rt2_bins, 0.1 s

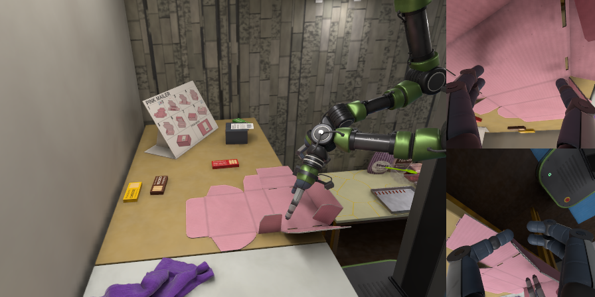R 332 -243 36, 13 9 -99, -76 65 -4, 20, tips 0 -19 129, 12 18 130, -12 18 130. L 488 -19 42, 26 -16 -95, 52 85 -1, 120, tips 0 69 146, 12 -67 147, -12 -68 147. Base. Camera 809 766 643, -11 -90 -43, -99 14 -4

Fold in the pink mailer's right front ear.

0 128 128 128 128 128 128 214 128 128 128 128 128 128 128 128 128 128 128 124 128 128 128 12 128 128 128 128 128 128 128 128 128 128 128 128
